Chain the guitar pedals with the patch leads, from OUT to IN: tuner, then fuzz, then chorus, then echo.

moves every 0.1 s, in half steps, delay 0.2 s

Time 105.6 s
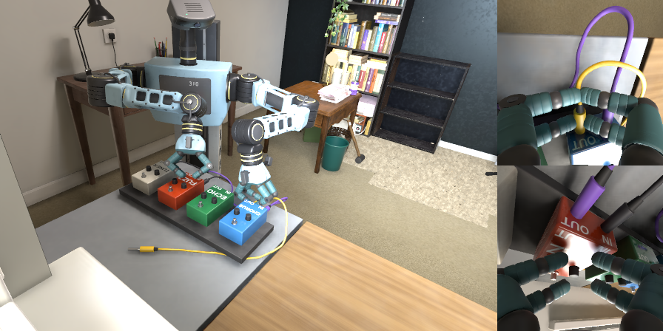C530 R459627441499584446600500499023t519481609i519520610m481520609r481481609e386581493 L510640430519596479579472445000t519505607i519495607m481489608r481511608e546593503

R499420502i500500499 L494472508t500513502i500485504m500491502r500509501
R499452502 L490444515t500509501i500487503m500492501r500508501
L487406518t500503500i500495501m500497500r500504500
L485376518i500499500r500501500
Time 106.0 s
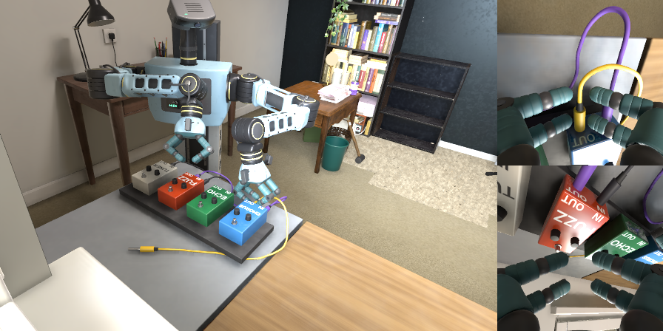C530 R459614441499584446600500500023t518481610i519520609m481520609r481481609e387576494 L510637431519596479579472445023t519520609i519481609m481481609r481519609e546592503

L488366514
L493374510r500499500
L497412505
L498448503
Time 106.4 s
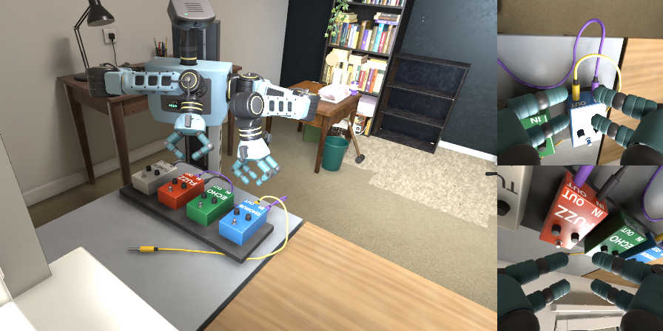C530 R459613441499584446600500500023t518481610i519520609m481520609r481481609e387576494 L508618433519596479579472445024t519520609i519480609m481480609r481520609e544586502

hold
hold
L499498502
hold
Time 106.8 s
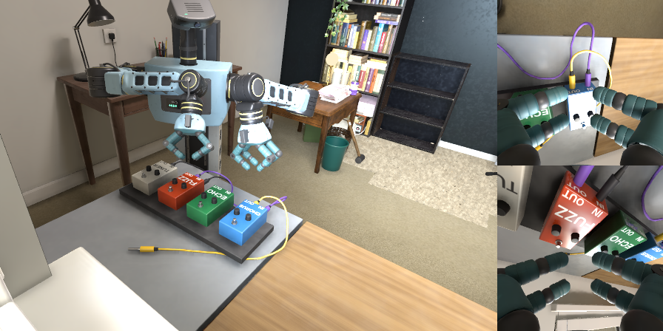C530 R459613441499584446600500499023t518481610i519520609m481520609r481481609e387576494 L508612433519596479579473445024t519520609i519480609m481480609r481520609e543584501

hold
hold
hold
R496500502 L497500500
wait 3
R499498502
hold
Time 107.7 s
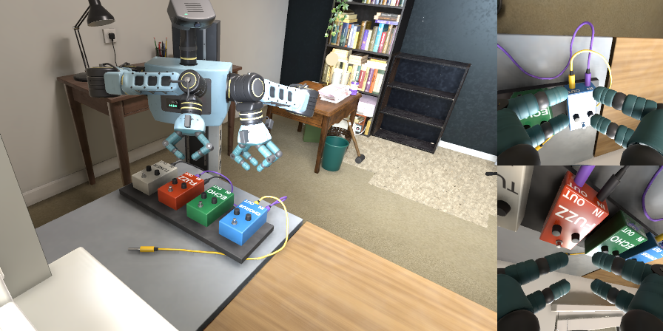C530 R459613441499584446600500499023t518481610i519520609m481520609r481481609e387576494 L508612433519596479579472445024t519520609i519480609m481480609r481520609e543584501

hold
B500504505
B500515518
B500530535
B499543548
B498548554
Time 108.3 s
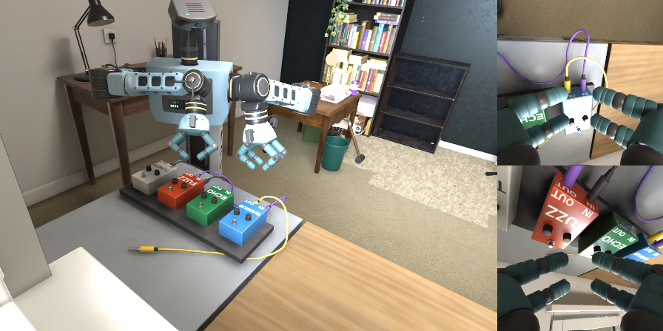C530 R470613441503584446600499504023t518481610i519520609m481520609r481481609e397576491 L519612436521596480581472449024t519520609i519480609m481480609r481520609e552584505

L505500504 B498544551
B499533539
B500517521
B504507513
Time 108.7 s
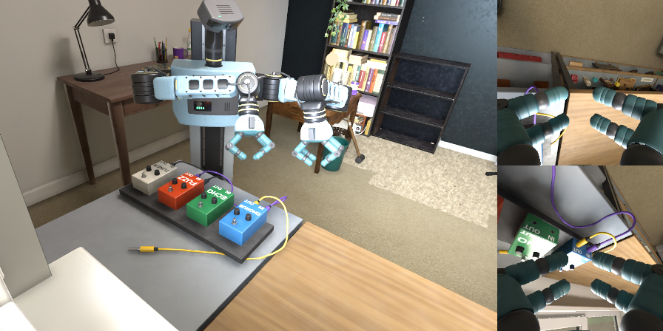C530 R509613448509584446598501518023t518481610i519520609m481520609r481481609e427576485 L559613449522596483588473461024t519520609i519480609m481480609r481520609e579584522

B513507522
B524513539
B531519553
B533521556
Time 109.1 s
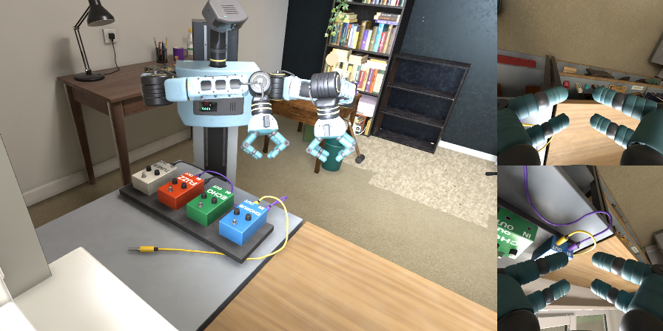C530 R520613446514584447597500525023t518481610i519520609m481520609r481481609e438576479 L569611451524596484590472467024t519520609i519480609m481480609r481520609e586584525

B528519549
B519512532
B507505513
hold
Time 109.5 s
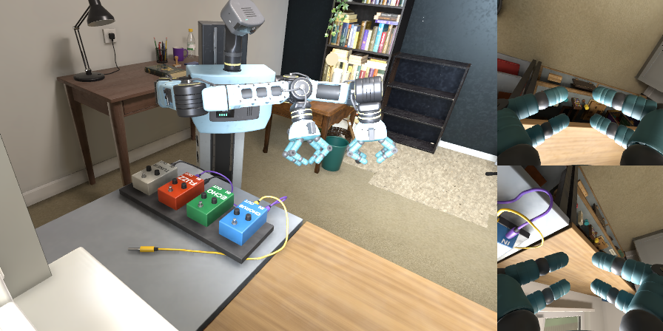C530 R549614444520584450592501538023t518481610i519520609m481520609r481481609e460576465 L597613456525596488594473480024t519520609i519480609m481480609r481520609e602584533

hold
hold
hold
hold
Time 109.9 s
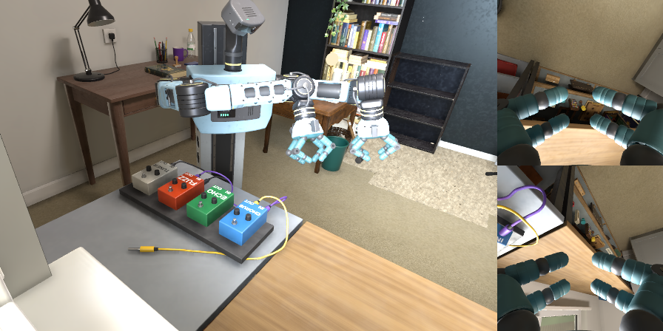C530 R548613445521584450592500539023t518481610i519520609m481520609r481481609e461576466 L596612457526596488594472480024t519520609i519480609m481480609r481520609e602584533

hold
hold
hold
hold
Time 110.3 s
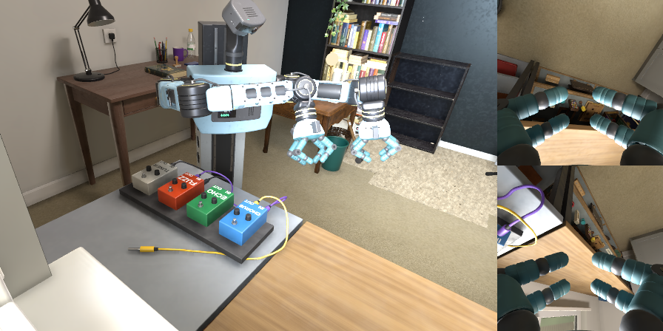C530 R548613445521584450592500539023t518481610i519520609m481520609r481481609e461576466 L596612456526596488594472480024t519520609i519480609m481480609r481520609e602584533

E497500
E481500
E453500
E418500
E387501
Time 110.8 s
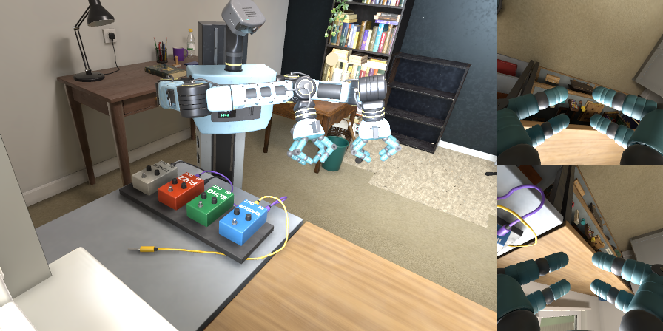C530 R548613445521584450592500539023t518481610i519520609m481520609r481481609e461576465 L596612456526596488594472480024t519520609i519480609m481480609r481520609e602584533

E363501
E351501
E350501
E361501
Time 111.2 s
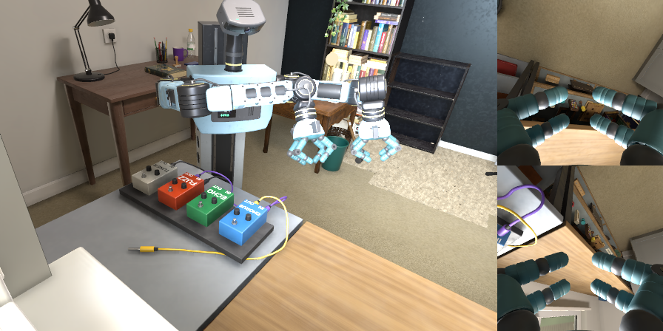C530 R548613445521584450592500539023t518481610i519520609m481520609r481481609e461576465 L596612456526596488594472480024t519520609i519480609m481480609r481520609e602584533

E383501
E415501
hold
hold
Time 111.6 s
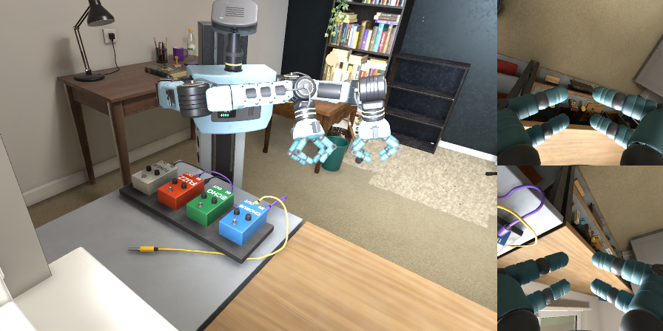C530 R548613445521584450592500539023t518481610i519520609m481520609r481481609e461576465 L596612456526596488594472480024t519520609i519480609m481480609r481520609e602584533

hold
hold
hold
hold
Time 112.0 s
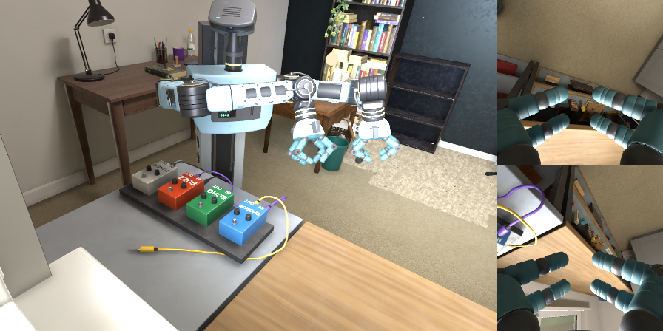C530 R548613445521584450592500539023t518481610i519520609m481520609r481481609e461576466 L596612456526596488594472480024t519520609i519480609m481480609r481520609e602584533

hold
R467494484507508493500 L478500490502518500500
R433488465514518485500 L457502477504536497500
R393484444524532473500 L439504464506556497500
R367482428532542464500 L430504460505568495500
R354484422533552458500e345530463 L430504462505576493500
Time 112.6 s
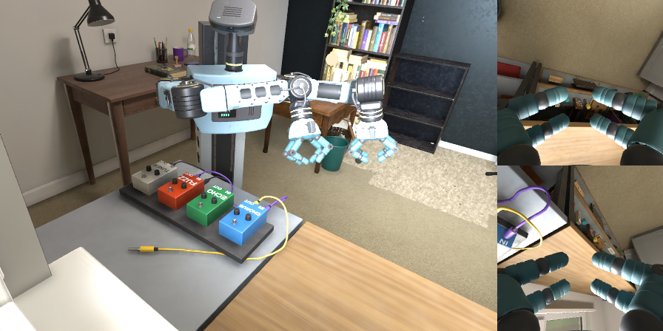C530 R541612441522585453595492531023t518481610i519520609m481520609r481481609e453577462 L592613454524596486590472466024t519520609i519480609m481480609r481520609e600584530

R350486421531558456500 L433504463505578491500
R350490423525564457500 L437504466505580491500
R350494423519570460500 L439504466504578489500
R353498425516576467500 L441504468504578489500
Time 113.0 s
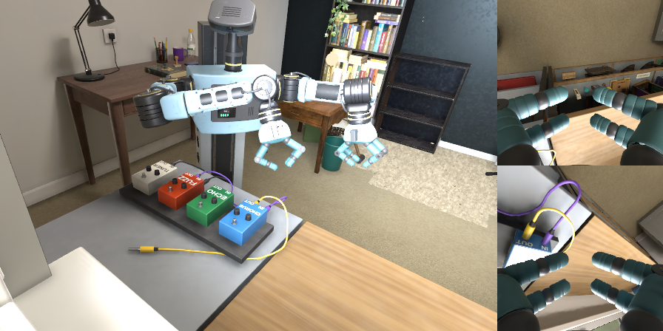C530 R519610429530586460594467500023t518481610i519520609m481520609r481481609e428582457 L581614447521596479567471432024t519520609i519480609m481480609r481520609e598584526

R355498424515578471500 L444504469502578487500
R359502426514580475500e410514522 L446504469501578486500
R359506426514580477500e417508527 L446504471500578486500
R361512427517580481500 L448504471499578484500
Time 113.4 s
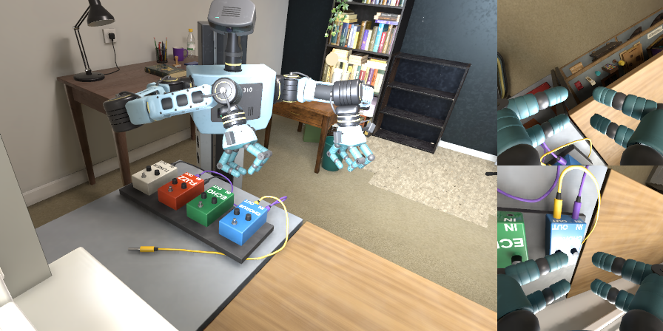C530 R496610417528585455579453461023t518481610i519520609m481520609r481481609e410587459 L572615442517595473531469410024t519520609i519480609m481480609r481520609e595584523

R363520427524578486500 L448504473499578482500
R372530429533574490500 L448504471498578480500
R380542432542570495500 L448504471498578480500e485496482
R390554438551566499500 L448506471496576478500
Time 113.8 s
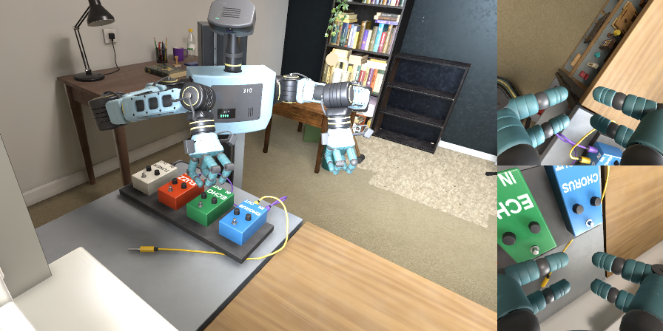C530 R475613405517588456551454427023t518481610i519520609m481520609r481481609e401588463 L564615437514593467489468406024t519520609i519480609m481480609r481520609e593584520

R398566443556562504500 L450504470496576478500
R405584448558558506500 L448506471494576477500
R410596449556554508500 L448506471493576475500
R419596455544546506500 L446506471493576473500
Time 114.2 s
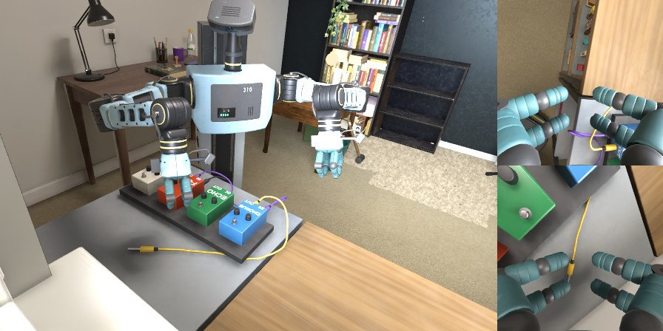C530 R457622395506598479521478405023t518481610i519520609m481520609r481481609e404589461 L556616432510591460448471420024t519520609i519480609m481480609r481520609e590584517

R431586464532534507500 L444506469493574471500
R453560478 L441506468493574471500
R476532490507510503500 L439506466492572469500
L437508465490572469500
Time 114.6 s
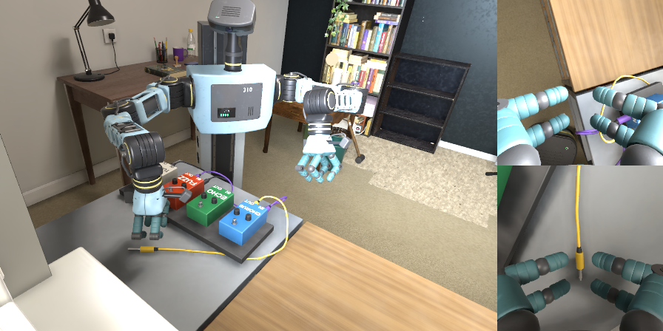C530 R446636389501600500500500400023t518481610i519520609m481520609r481481609e413592458 L547617426506589454417479448024t519520609i519480609m481480609r481520609e587584513

L434512463490570469500
R500500502 L439520466491562471500
L450528472492552475500
L466524482493534483500
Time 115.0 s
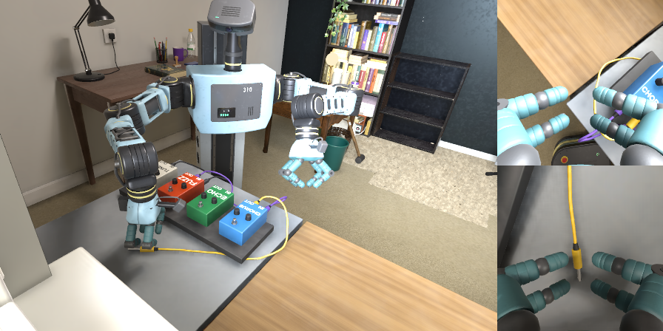C530 R444638388500600500498500400023t518481610i519520609m481520609r481481609e413592458 L537619420502586449402493484024t519520609i519480609m481480609r481520609e581584509

hold
hold
hold
hold
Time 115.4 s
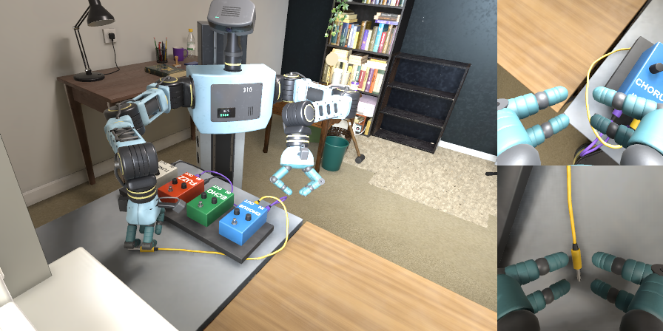C530 R444638388500600500499500400023t518481610i519520609m481520609r481481609e413592458 L533622417501584446400500498024t519520609i519480609m481480609r481520609e579585507

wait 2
R503498504 L503498504
R503496506
hold
L503498504
R503498504
hold
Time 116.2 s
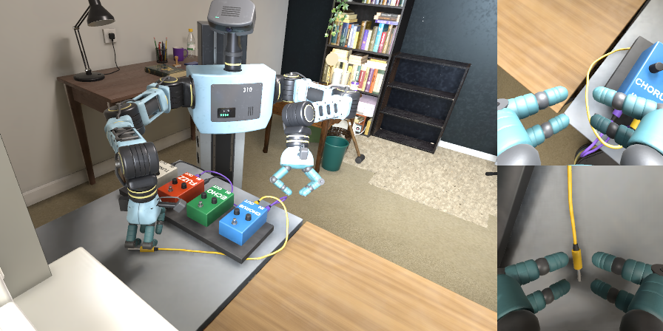C530 R445638389500600500499500400023t518481610i519520609m481520609r481481609e413592458 L533622418501584446400500498024t519520609i519480609m481480609r481520609e579585507

hold
R507514507500496500500
R514530510500494500500
R516546511500490500500
R516554509500490500500
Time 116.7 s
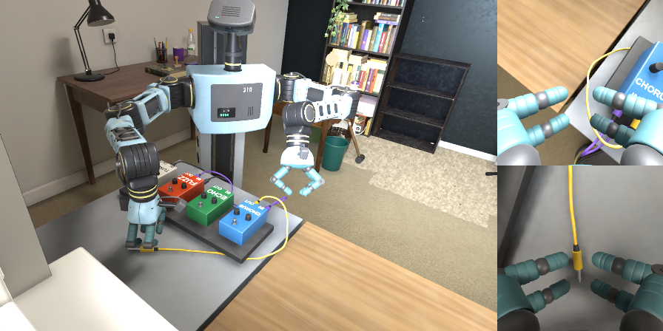C530 R445639389500600500499500400023t518481610i519520609m481520609r481481609e413593458 L533622418501584446400500498024t519520609i519480609m481480609r481520609e579585507

R511554506498490500500
R507548505498492500500t500505499i500495500m500495500r500505500
R503532504498494500500
R501516504t500505500i500495500m500495500r500505500
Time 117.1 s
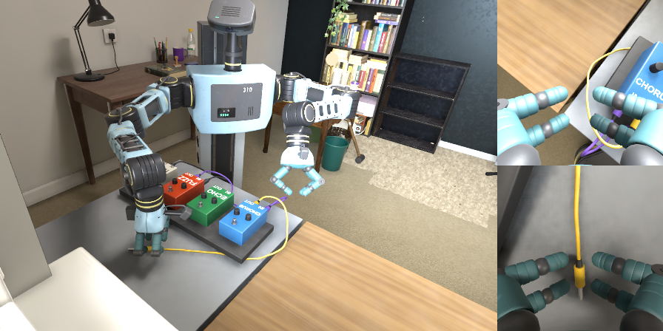C530 R448647390500600500505500400023t518481609i519520609m481520609r481481609e413597458 L533622418501584446400500498024t519520609i519480609m481480609r481520609e579585507

Rt500505500i500495500m500495500r500505500
R500506502i500496500m500495500r500505500
Rt500504500i500496500m500500501r500500501
R500508502t500504501i500496501
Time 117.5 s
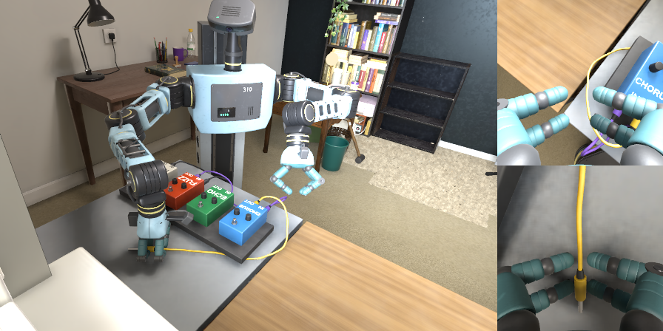C530 R448650390500600499507499400009t518488608i519513609m481514609r481487609e413598458 L533622418501584446400500498024t519520609i519480609m481480609r481520609e579585507

Rt500504501i500496501
R500504502t500504501i500496501
R500498502t500504500i500495500m500501500r500499500
R500490500502500500500t501502498i500495497m500495497r500505497
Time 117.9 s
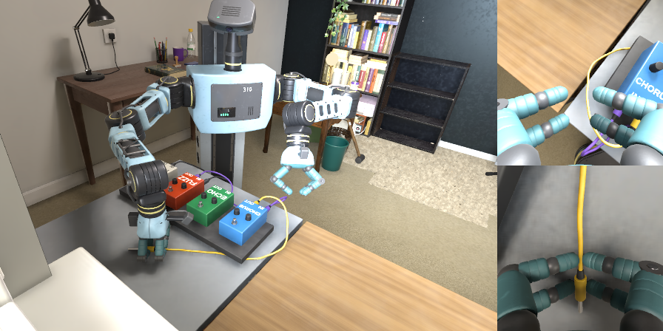C530 R448649390500600499507499400001t518492609i519510609m481514609r481487609e413598458 L533622418501584446400500498024t519520609i519480609m481480609r481520609e579585507

R500480502t501508494i500487489m500485490r500514490
R500464502t500512489i500481481m500479483r500520483
R501448504t500513488i500480479m500480481r500520482
R501442504t500513488
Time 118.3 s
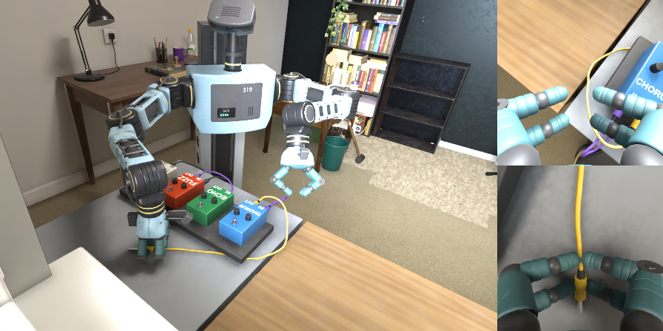C530 R448648390500600500507500400000t519493608i519509609m481512608r481489608e413597458 L533623417501584446400500498024t519520609i519480609m481480609r481520609e579585507

R500456502
R500474502i500480480
hold
R501494504
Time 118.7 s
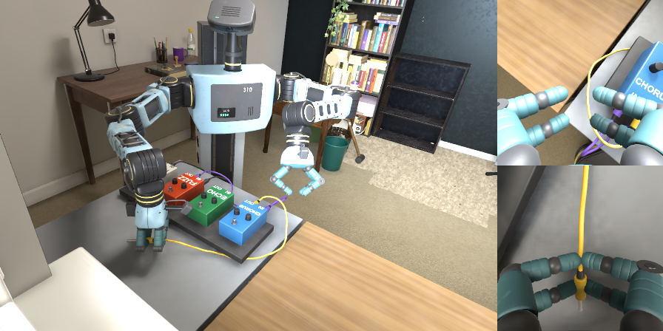C530 R448641390500600500507500400000t519494608i519508609m481511608r481489608e413594458 L533622418501584446400500498024t519520609i519480609m481480609r481520609e579585507

hold
hold
hold
R513474492496502499500e517482495 L523484516
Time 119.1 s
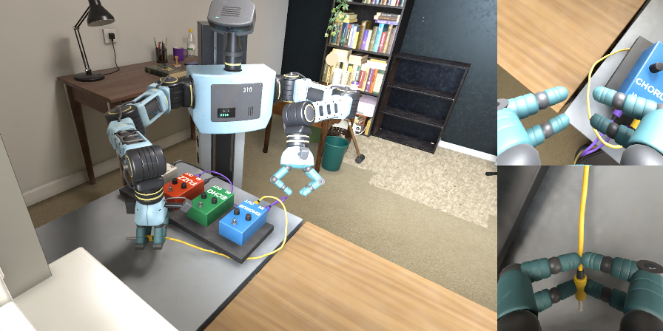C530 R448640390500600500507500400000t519494608i519508609m481511608r481489608e413594458 L533622418501584446400500498024t519520609i519480609m481480609r481520609e579585507

R525450481493502497500 L546468530
R544424472486506492500 L577446547
R560410469480508489500 L600432561
R572410469475510486500 L614424569
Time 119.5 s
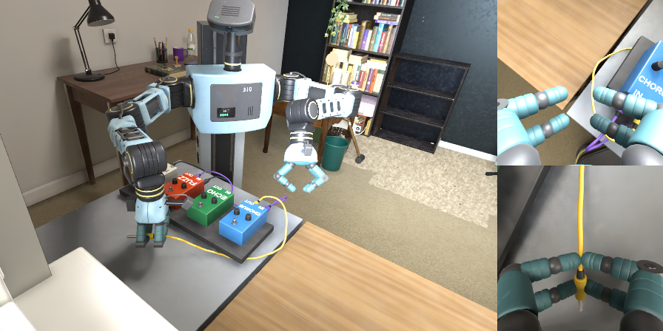C530 R451634387501600498506497400000t519494608i519508609m481511608r481489608e417590457 L538619421501584446400500498024t519520609i519480609m481480609r481520609e584584511

R582412471471512485500 L617420573
R593420473471512483500 L603428565
R597424477468514481500 L585440554
R602430482468514479500 L555460537
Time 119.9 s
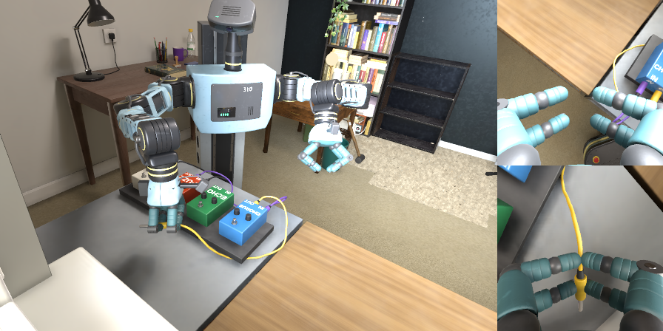C530 R463621382508598484499484401000t519494608i519508609m481511608r481489608e423585457 L555607431501584446400500498024t519520609i519480609m481480609r481520609e595581523

R603432488468514477500
R607432497468512477500e521482502
R607434507470512477500
R606436524471512477500 L500498502
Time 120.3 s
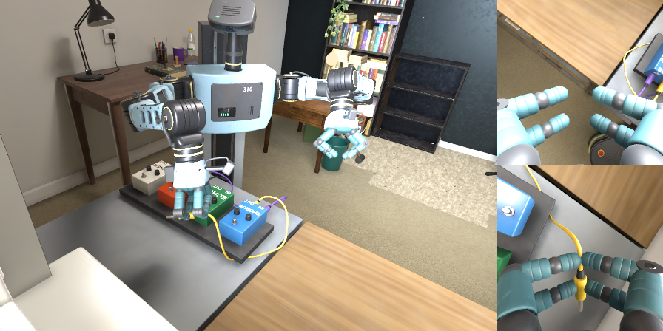C530 R479610379517593467489468406000t519494608i519508609m481511608r481489608e427583457 L562602435501584446400500499024t519520609i519480609m481480609r481520609e599580528

R602436537474510478500
R591442543478508481500m500480482
R576450541483506487500
R552462531i500482482
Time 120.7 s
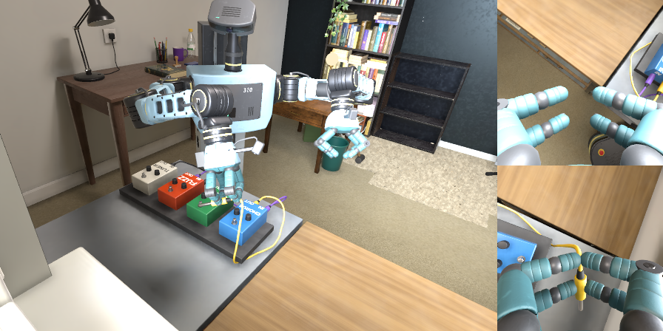C530 R495601382523585453480457412000t519494608i519506608m481511608r481489608e429581457 L563602435501584446400500498024t519520609i519480609m481480609r481520609e598580528

R528474521495500495500
hold
R501490506
Rr500520482
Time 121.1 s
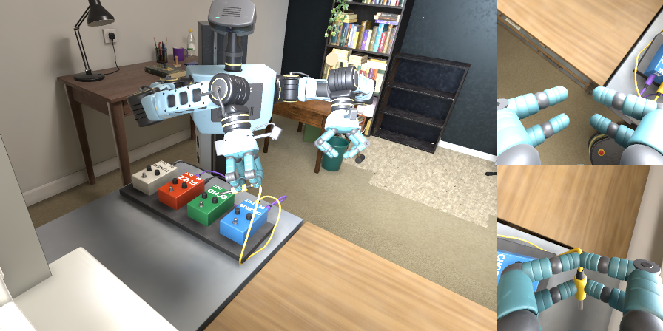C530 R502597385526582449477454414000t519494608i519505608m481511608r481489608e431580457 L563602435501584446400500498024t519520609i519480609m481480609r481520609e598580528

hold
hold
R519506491497502494500
R541516477496504489500
R561528465493506483500
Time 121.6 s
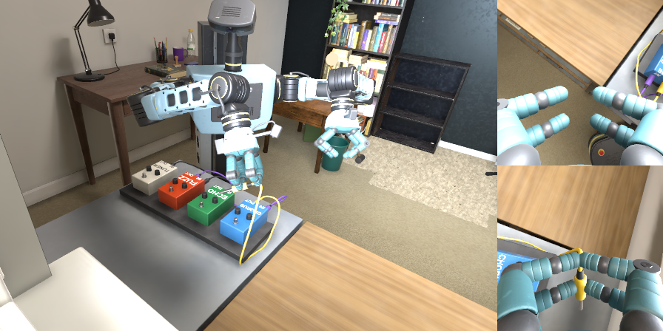C530 R502597385526582449477454414000t519494608i519505608m481511608r481489608e431580457 L563602435501584446400500498024t519520609i519480609m481480609r481520609e598580528

R570536459490506479500
R572548459488508476500
R573556463487508474500
R570564471487508474500e541538503
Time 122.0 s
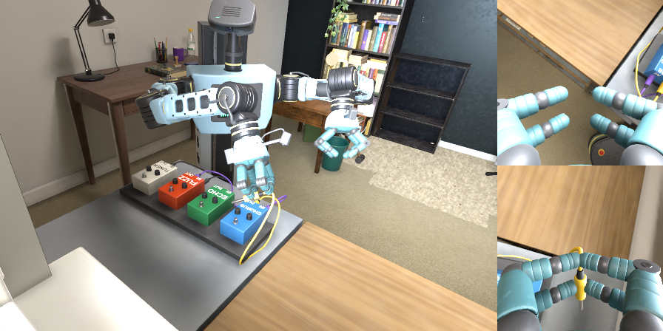C530 R511601380531578445471453417000t519494608i519505608m481511608r481489608e440583457 L563602435501584446400500498024t519520609i519480609m481480609r481520609e598580528

R568568480487506474500e533540502
R561570487490506477500
R554562493493504481500
R538546497
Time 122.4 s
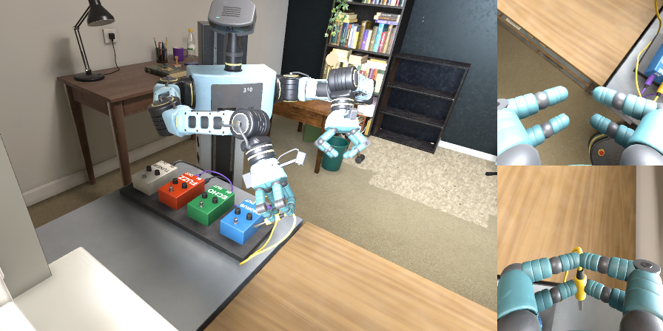C530 R523610375539569439461453421000t519494608i519505608m481511608r481489608e445588458 L563602435501584446400500498024t519520609i519480609m481480609r481520609e598580528

hold
hold
hold
R498500502498500500500
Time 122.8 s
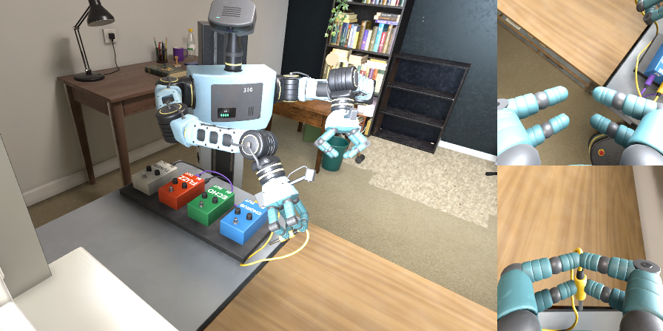C530 R529617374542566437457454423000t519494608i519505608m481511608r481489608e448591458 L563602435501584446400500498024t519520609i519480609m481480609r481520609e598580528

hold
hold
R505492530501496504500
R513482561502490512500
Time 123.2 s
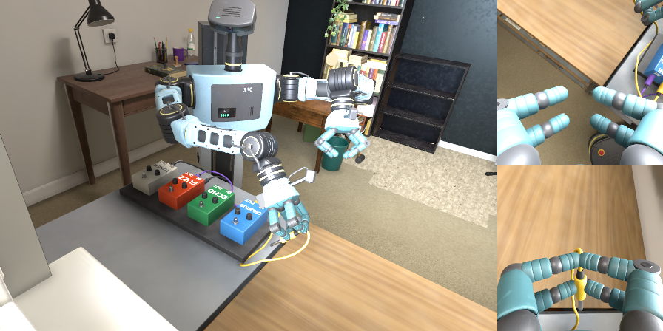C530 R529617374542565437457453423000t519494608i519505608m481511608r481489608e448592459 L563602435501584446400500498024t519520609i519480609m481480609r481520609e598580528

R517472598506478523500
R514464623510468535500
R497462641512458543500e473462495
R475462647510450545500
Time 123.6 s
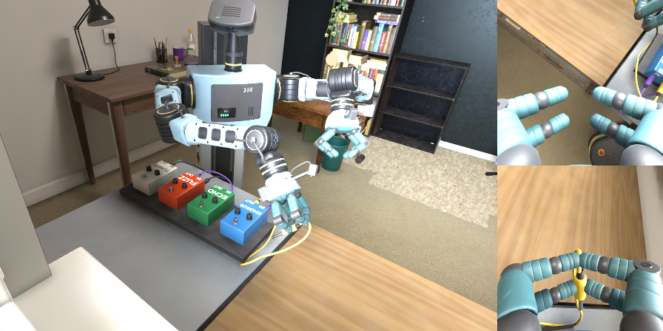C530 R531615383541569440465451420000t519494608i519505607m481511608r481489608e445590458 L563602435501584446400500498024t519520609i519480609m481480609r481520609e598580528

R451468649504444544500
R435476648498440543500
R427490647491436540500e408486498
R425506648487434539500 L496498503e498496498
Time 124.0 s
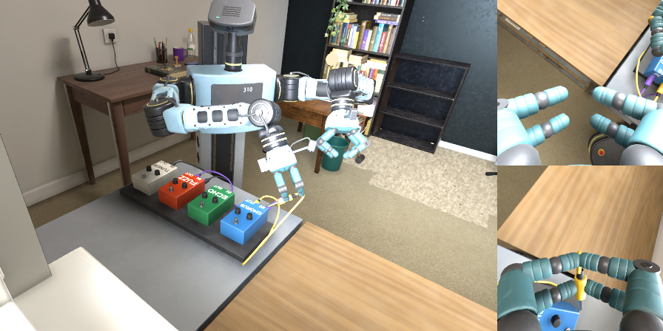C530 R527611404537580453498450413000t519494608i519505608m481511608r481489608e435586456 L562602435501584446400500499024t519520609i519480609m481480609r481520609e598580528

R424528644484434535500 L472504491
R428544641483434531500 L441510476
R432566634485436527500 L401518457
R441584626488440522500 L374526443
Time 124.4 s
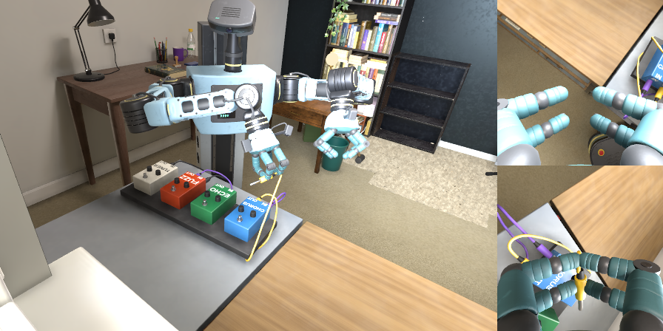C530 R516613426536584458536446424000t519494608i519505608m481511608r481489608e420585457 L561603434501584446400500498024t519520609i519480609m481480609r481520609e597580526

R453600614491444520500 L354528434
R465612598495452517500t500513488 L346530432498502500500
R471606566498464513500 L341532431
R474590537 L341534431
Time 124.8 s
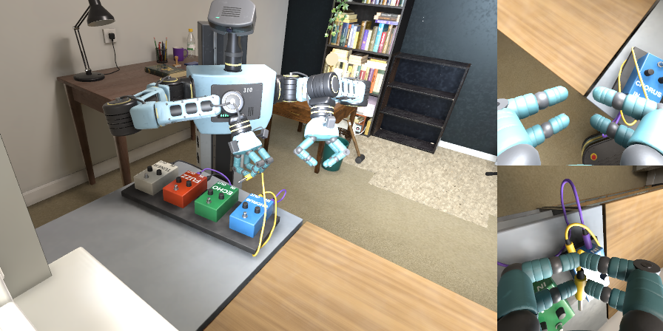C530 R507626443538585463563447443000t519494608i519505608m481511608r481489608e410591459 L542607425501585447400500498024t519520609i519480609m481480609r481520609e584579512

R479558518 L343540430
R484538513i500482481m500478481r500519483 L350546435
Ri500481481m500478480 L381558450
L419564470
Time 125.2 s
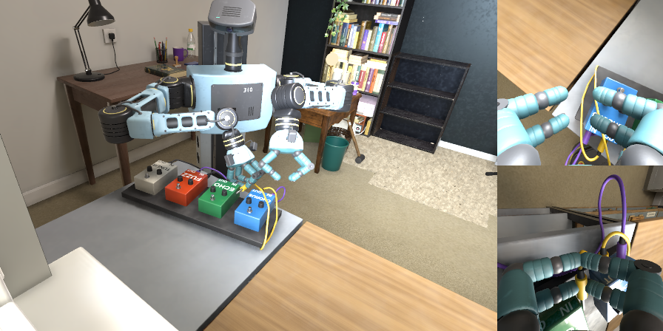C530 R504639448538586467572450452000t519495608i519507608m481513609r481491607e406596460 L515614412500585447400500499024t519520609i519480609m481480609r481520609e563580500

L457550485
L481530495
hold
L498502502
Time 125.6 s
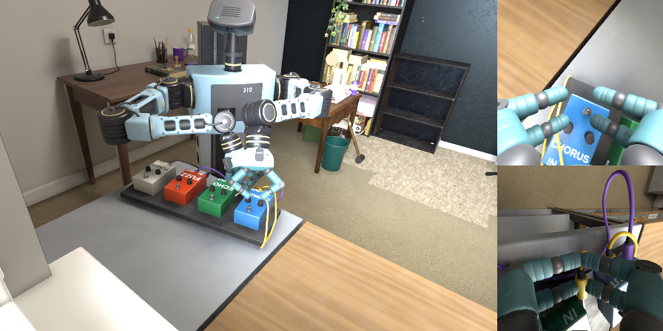C530 R503640448538586467572450452000t519495608i519507608m481513609r481491608e406596460 L505622408500585447400500499024t519520609i519480609m481480609r481520609e553583497

hold
hold
hold
hold
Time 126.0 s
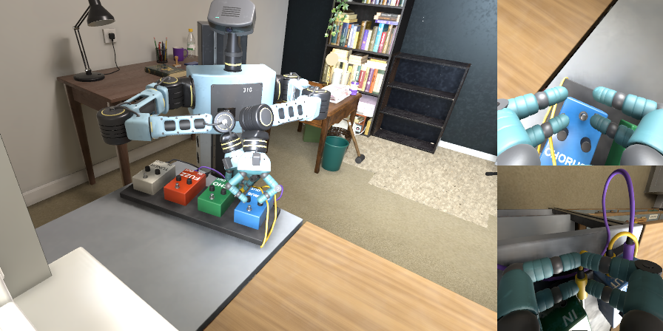C530 R503640449538586468572450452000t519495608i519507608m481513609r481491608e406596460 L504623408500584446400500499024t519520609i519480609m481480609r481520609e552584497

hold
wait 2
L521490525500500498500
L544480551502500498500
L571468581503498495500
